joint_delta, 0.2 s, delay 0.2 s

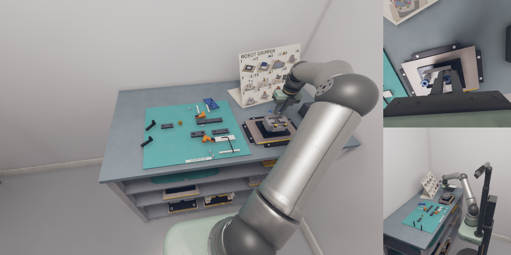R joints 52 46 25 73 -20 65 -17, 537 -386 97, 0 0 -100, -15 -99 0, 16. Torso joints 531. Base. Head -9 49. Camera 10 138 660, 65 -10 -75, -15 -99 0

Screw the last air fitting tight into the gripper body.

R431485380500594486984493 B500500500 E499500
